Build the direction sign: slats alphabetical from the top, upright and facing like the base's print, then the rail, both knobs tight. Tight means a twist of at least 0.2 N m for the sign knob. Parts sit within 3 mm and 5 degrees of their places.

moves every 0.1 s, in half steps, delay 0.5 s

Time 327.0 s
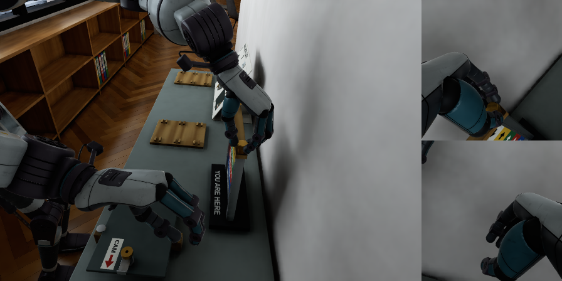C536 R498599320562576483574435480029t521533653i530583654m506583655e373502285 L528591376500600500409500542013t526458653i535424655m508426653e448532489

L500500496500510500500t492470487i496520493
L498500496501510502500e501496502
L498500496500510500500
L499500498500500500500
Lt491470487
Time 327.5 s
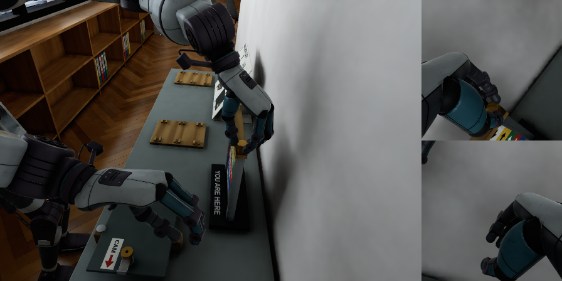C536 R498599320562576483574435480029t521533653i530583654m506583655e373502285 L528591376500600500412500548013t526458653i535424655m508426653e448533490

hold
hold
hold
Lt493474490i497516494m500509496
Lt496489497i499507498m500504499
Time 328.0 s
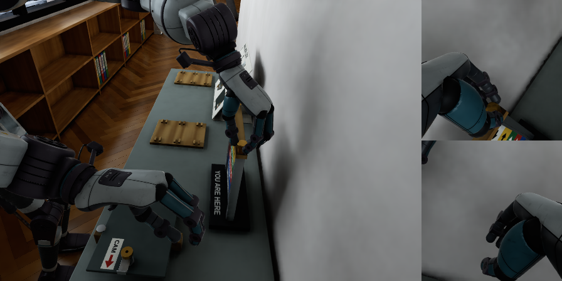C536 R498599320562576483574435480029t521533653i530583654m506583655e373501285 L528591376500600500414500551013t525459653i534424655m508426653e448532491

Lt500501500i500499500m501500500
Lm500499500
hold
Lt499500500i500499500m500499500
Lt499501500i500498500m500498500
Lt498506500i499493500m501494500
Lt497511500i499491500m501489500
Lt497509500i499493499m502487500
